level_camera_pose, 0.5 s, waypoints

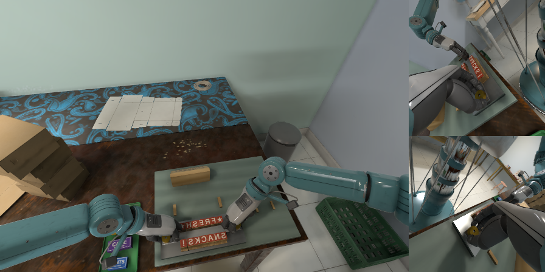R 102 621 219, 1 100 0, -86 1 -51, 19, tips 15 30 124, 24 64 125, 6 64 125. L -116 622 179, -1 100 0, -97 -1 -23, 19, tips 15 -29 124, 24 -64 125, 6 -64 125. Base. Camera 1421, 0 72 70, 100 0 0
R526655305501600500414501449019t500500500i500500500m500500500 L471655295499600500403499477019t500500500i500500500m500500500 B500500500

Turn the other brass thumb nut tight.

R526655304501600500407501537004t502510497i499495498m500493497 L471655295499600500422500563005t500488497i499505499m500507498
